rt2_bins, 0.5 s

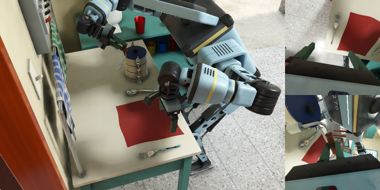R 450 -32 379, -76 40 -51, -51 10 85, 17. L 395 431 344, 0 0 -100, 0 -100 0, 110. Base. Camera 662 1095 1145, -18 -70 -69, -96 28 -3

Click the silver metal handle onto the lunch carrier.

0 97 89 149 140 187 137 254 128 128 128 128 128 128 0 128 128 128
